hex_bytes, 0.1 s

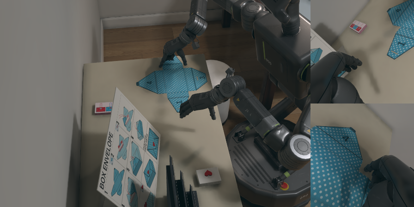R 34 1333 1481, 0 100 0, -100 0 -10, 69, tips 15 -11 123, 15 103 125, 6 44 74, -10 40 66, -21 39 60. L 124 1261 1114, -5 100 1, 97 5 -25, 96, tips 15 12 123, 21 -106 124, 4 -106 125, -13 -107 122, -28 -104 102. Camera 1352, -2 73 68, 100 3 0

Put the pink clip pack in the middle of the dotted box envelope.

8007FA807800800800487800800800800800800800800800800800800800800800800800800800800800000800800800800800800800800800800800800800800800
